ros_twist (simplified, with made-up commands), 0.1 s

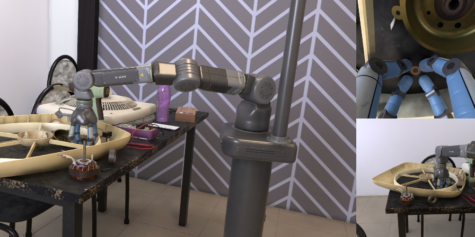R 665 219 15, 0 0 -100, -67 -74 0, 21, tips 0 -18 146, 18 0 146, 0 19 146, -18 1 146. Camera 251 1502 426, 5 -98 -21, -99 -7 8

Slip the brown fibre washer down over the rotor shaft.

twist: {linear: {x: 0.000, y: 0.000, z: 0.000}, angular: {x: 0.00, y: 0.00, z: 0.00}}
gripper: {position: 0.012}
thumb: {thumb_x: 0.000, thumb_y: 0.000, thumb_z: 0.000}
index: {index_x: 0.000, index_y: 0.000, index_z: 0.000}
middle: {middle_x: 0.000, middle_y: 0.000, middle_z: 0.000}
ring: {ring_x: 0.000, ring_y: 0.000, ring_z: 0.000}
